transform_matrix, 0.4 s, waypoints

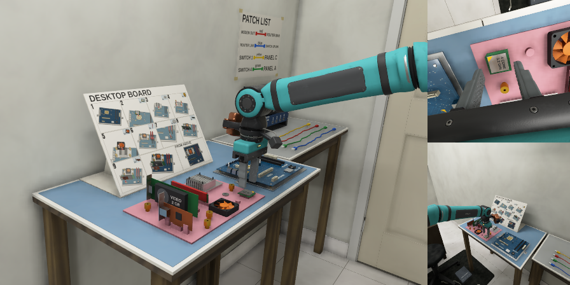R 770 23 853, 0 0 -100, 2 100 0, 46. Base. Camera 332 849 1225, 54 -79 -28, -82 -57 6
matrix: -1.000 0.023 0.001 0.770 0.023 1.000 0.001 0.023 -0.001 0.001 -1.000 0.853; gripper: 0.046
base: 0.000 0.000 0.000

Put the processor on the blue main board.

matrix: -1.000 0.023 0.001 0.770 0.023 1.000 0.001 0.023 -0.001 0.001 -1.000 0.828
